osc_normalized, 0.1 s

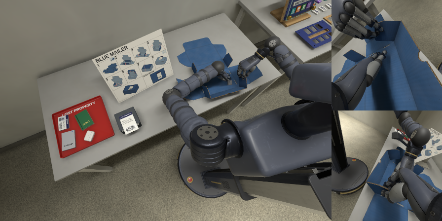R 435 -234 85, -21 -1 -98, -6 100 0, 0, tips 16 36 124, 22 49 125, 4 50 124, -13 48 122, -28 49 109. L 469 -101 7, -4 15 -99, -30 94 16, 30, tips 56 -104 74, 27 -143 97, 4 -154 101, -17 -145 98, -40 -123 85. Base. Camera 21 371 880, 37 -9 -92, -25 -97 -1

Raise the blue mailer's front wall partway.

[0.059, 0.004, -0.025, 0.000, 0.000, 0.000, 1.00, 0.000, 0.000, 0.000, 0.000, 0.000, 0.000, 0.000, 0.000, 0.000, 0.000, 0.000, 0.000, 0.000, 0.000, 0.000, 0.000, 0.000, 0.000, 0.000, 0.000, 0.000, 0.69, 0.000, 0.000, 0.000, 0.000, 0.000, 0.000, 0.000, 0.000, 0.000, 0.000, 0.000, 0.000, 0.000, 0.000, 0.000, 0.000, 0.000, 0.000]
